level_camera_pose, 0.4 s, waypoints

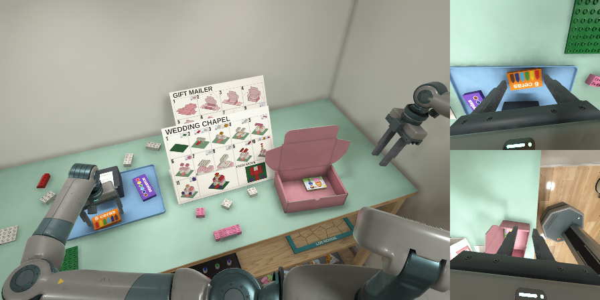R 529 774 751, -26 97 -4, 16 0 -99, 41. L -444 952 638, -7 99 11, -89 -1 -46, 103. Base. Camera 987, -1 70 72, 100 1 0
R632694438474597496516500401041 L389738410493599511411499454103 B500500500

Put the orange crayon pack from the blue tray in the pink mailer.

L389741409493599512411499454103
